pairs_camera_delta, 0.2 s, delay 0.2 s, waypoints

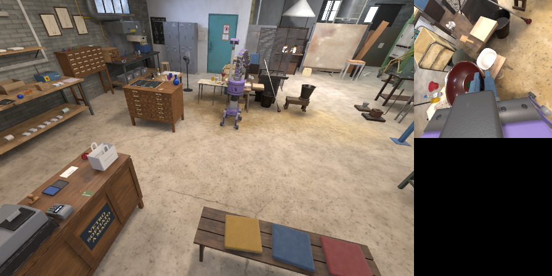R 903 -1553 3759, 34 23 91, 56 73 -39, 11. Base. Camera 2071, 3 -81 -58

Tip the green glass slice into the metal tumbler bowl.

position x=-2 y=-1 z=-1 rotation rx=+0.2 ry=+0.0 rz=-0.1 grip=-11 | base forward=-65 left=+41 turn_left=+8.0
